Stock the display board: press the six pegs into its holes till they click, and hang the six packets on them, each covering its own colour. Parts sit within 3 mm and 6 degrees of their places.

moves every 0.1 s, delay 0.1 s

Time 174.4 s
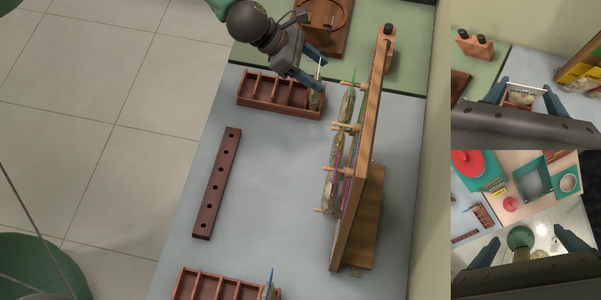C554 R466683294500600500458500409110e351648244 L554772496578560485481500402069e431708597

L498482500
L498472500
L498467496
L497467489500501500500
L495473478
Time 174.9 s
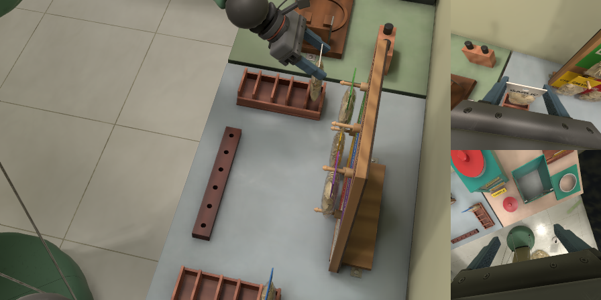C554 R466683294500600500458500409110e351648244 L554759494578561485481500402069e430707598

L493483464500502499500
L491492453500503499500
L489498447500503500500
L489501445500502500500
L488505444e546510473
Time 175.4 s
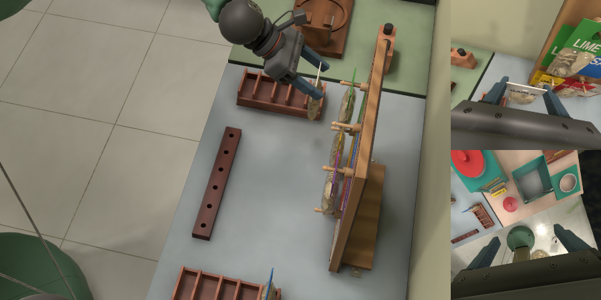C554 R466684294500600500458500409110e351648244 L550755469578560481477500403069e445710590

L488507445500501499500e547510469
L488508446e547509465
L488509445
L489509445
L489511446
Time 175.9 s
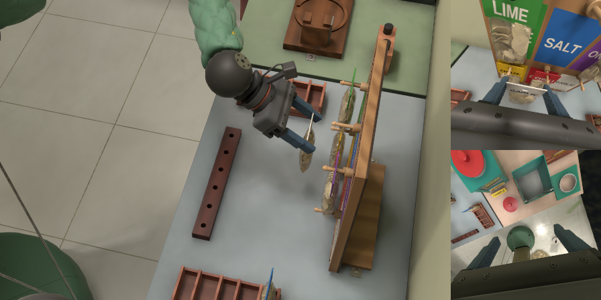C554 R466684294500600500458500409110e351648244 L544761440578560481476500403069e469716572

L488510445e544514453
L489509446e541514452
L491508448e538513450
L495507457
L501504467
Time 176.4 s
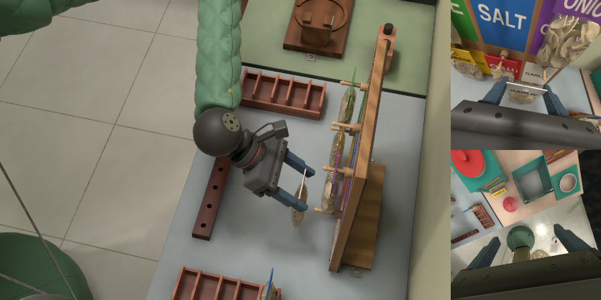C554 R466684294500600500458500409110e351648244 L540766414578560481476500403069e486721552

L505502479
L507500490
L505499498
L501498500
hold
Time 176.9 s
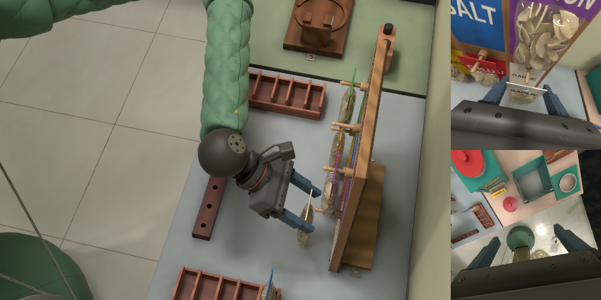C554 R466683294500600500458500409110e351648244 L542767406578560481476500403069e492724542

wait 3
L499499501
hold
L499499501
hold
hold
